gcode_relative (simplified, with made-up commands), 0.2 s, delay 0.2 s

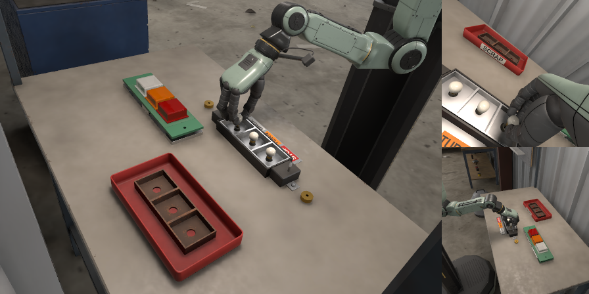R 436 -201 57, 0 0 -100, 97 -26 0, 14, tips 20 39 148, 31 72 149, 8 73 150, -13 51 68. Base. Camera 1071 214 597, -61 -44 -65, -65 75 10

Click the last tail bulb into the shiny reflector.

G91 G1 X-0.1 Y0.0 Z-1.2 A0.0 B0.0 C0.0 S0.2
